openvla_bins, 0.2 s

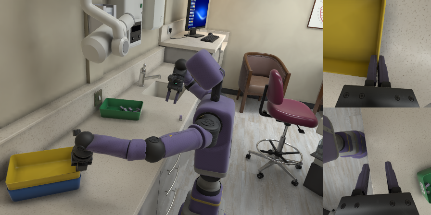R 47 -35 1263, -29 96 4, -94 -29 20, 30. L -305 226 964, -32 65 69, 91 1 41, 3. Camera 713, 8 -91 -41

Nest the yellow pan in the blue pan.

128 128 128 128 128 128 111 128 129 128 126 128 126 111
